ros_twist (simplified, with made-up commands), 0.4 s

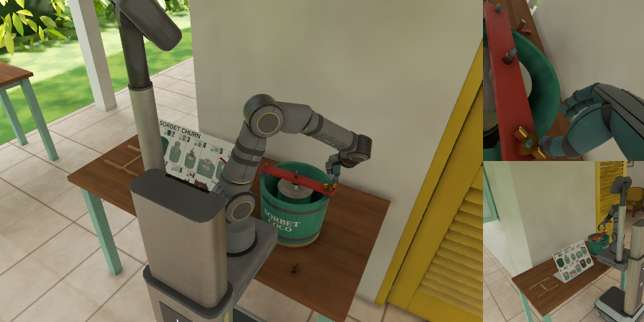R 394 -187 976, 0 0 -100, 81 58 0, 41, tips 16 15 104, 18 68 105, 3 68 105. Base. Camera -545 -388 1700, 69 42 -59, 52 -86 1

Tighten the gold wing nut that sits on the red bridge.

twist: {linear: {x: -0.065, y: 0.046, z: -0.001}, angular: {x: 0.00, y: 0.00, z: 0.00}}
gripper: {position: 0.045}
thumb: {thumb_x: -0.007, thumb_y: -0.009, thumb_z: -0.001}
index: {index_x: 0.000, index_y: 0.000, index_z: 0.000}
middle: {middle_x: 0.000, middle_y: 0.000, middle_z: 0.000}
cmd_vel: {linear: {x: 0.000, y: 0.000}, angular: {z: 0.000}}
